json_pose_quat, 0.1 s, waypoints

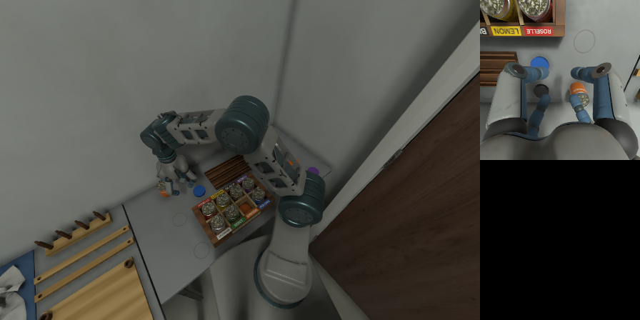R 471 242 124, 0 0 -100, 45 90 0, 62, tips 0 -41 157, 40 0 157, 0 41 158, -41 0 158. Base. Camera 13 140 756, 61 -20 -77, -31 -95 0
{"arm": {"position": [0.471, 0.242, 0.124], "rotation": [0.002, -0.229, -0.973, 0.002], "gripper": 0.062, "thumb": [0.000, -0.041, 0.157], "index": [0.040, 0.000, 0.157], "middle": [0.000, 0.041, 0.158], "ring": [-0.041, 0.000, 0.158]}, "base": [0.000, 0.000, 0.000]}

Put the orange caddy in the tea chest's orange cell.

{"arm": {"position": [0.496, 0.287, 0.124], "rotation": [0.000, -0.230, -0.973, -0.001], "thumb": [0.000, -0.040, 0.157], "middle": [0.000, 0.041, 0.157], "ring": [-0.040, 0.000, 0.157]}}
